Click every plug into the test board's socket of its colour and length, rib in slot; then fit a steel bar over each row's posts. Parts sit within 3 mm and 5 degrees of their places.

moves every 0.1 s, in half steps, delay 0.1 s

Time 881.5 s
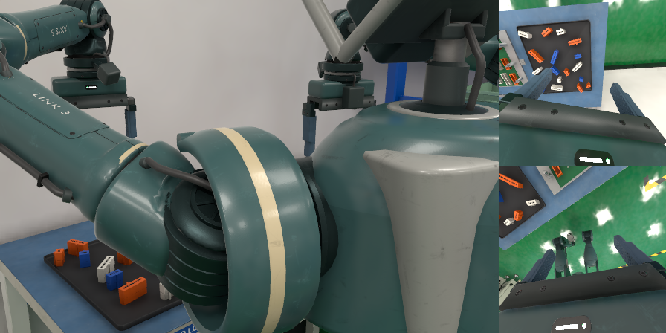C517 R537557461499600500591501542110e610515462 L431556444500600500410500457110e422513371

hold
B501499500
B503496501
B505492502
B508488503
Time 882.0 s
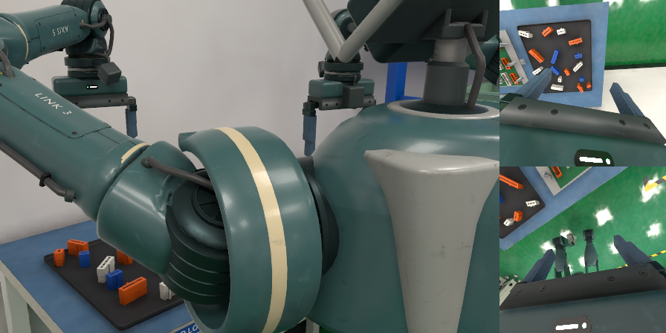C517 R538557462499600500591501543110e611515463 L431556445500600500410500457110e423513371

B510484503
B513480504
B515477505
B517475506
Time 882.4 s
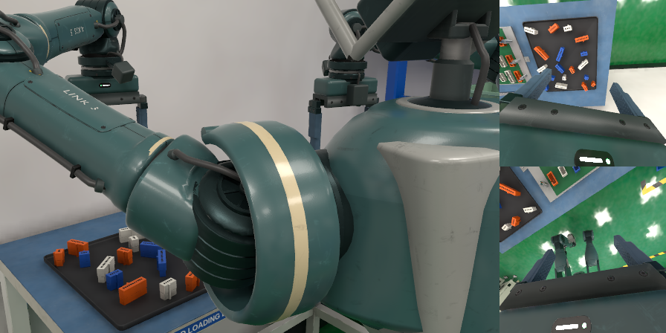C517 R541557470499600500590501544110e614515470 L435556451500600500410500456110e427513377

B519472506
B521469506
B522467507
B523465508
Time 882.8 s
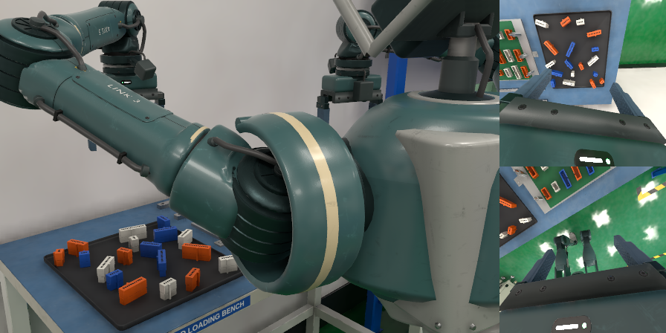C517 R547557483499600500589501545110e619515484 L441556463500600500411500454110e434513388

B524464508
B525463508
B525463508
B525463508
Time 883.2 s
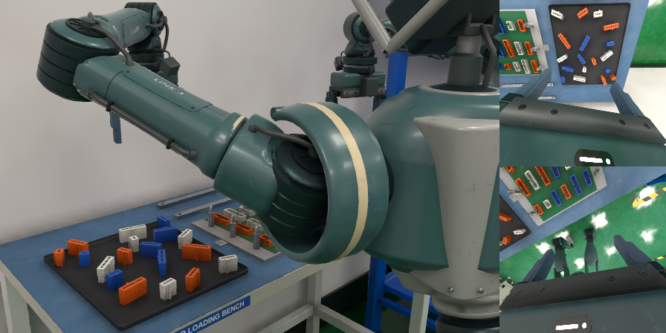C517 R554557500499600500588501547110e626515503 L448556477500600500412500452110e443513401

B525463508
B524464508
B523465507
B522466507
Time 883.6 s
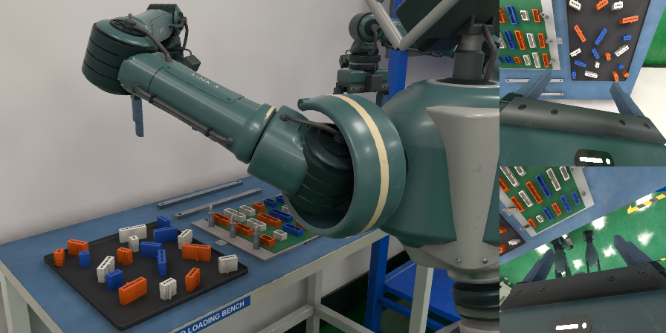C517 R560557517499600500587501550110e632515522 L455556492500600499414500450110e452513416

B521468507
B520471506
B518474505
B516476505
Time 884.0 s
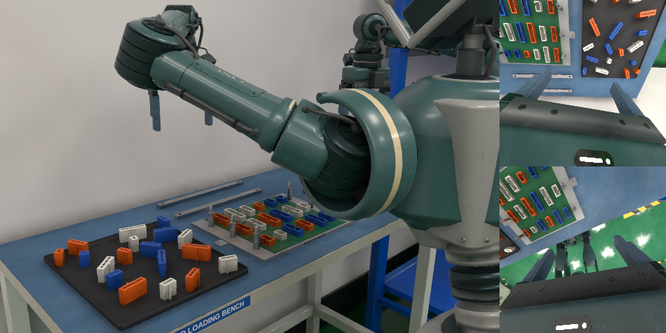C517 R565557532499600500586501551110e638515538 L461556504500600499415500448110e459513429

B513479505
B511483504
B509487503
B506491502
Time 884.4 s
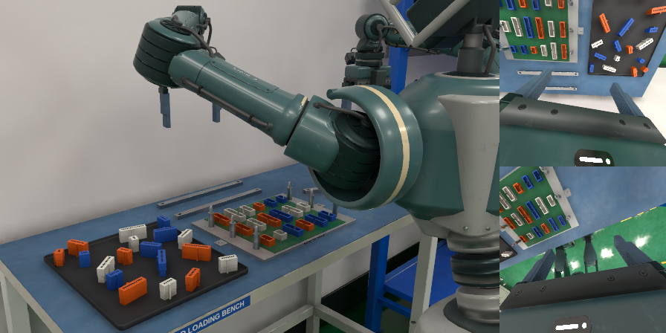C517 R568557541499600500585501552110e641515549 L465556512500600499415500447110e464513437

B503495501
hold
hold
hold
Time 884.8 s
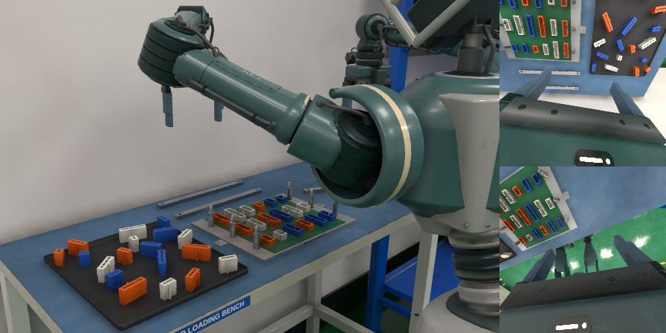C517 R569557543499600500585501553110e642515552 L465556513500600499415500447110e465513440

hold
hold
E512500
E537501
E563501
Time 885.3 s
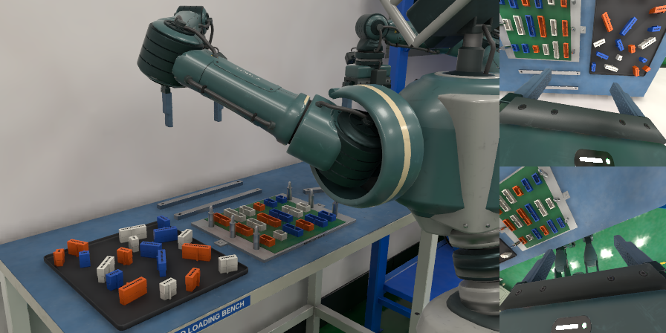C517 R569557542499600500585501553110e642515552 L465556513500600500415500447110e465513439

E575501
E564501
hold
hold
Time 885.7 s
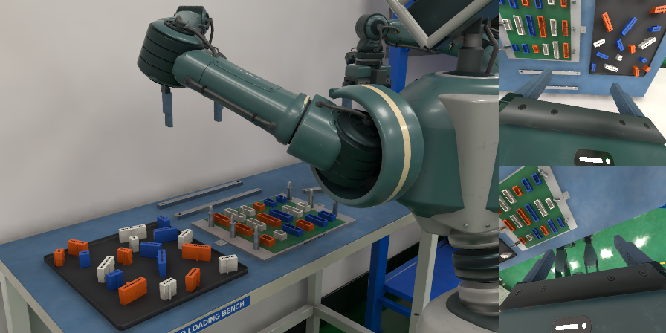C517 R569557542499600500585501553110e642515552 L465556513500600500415500447110e465513439

hold
hold
hold
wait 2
R513500506 L499518494500494500460
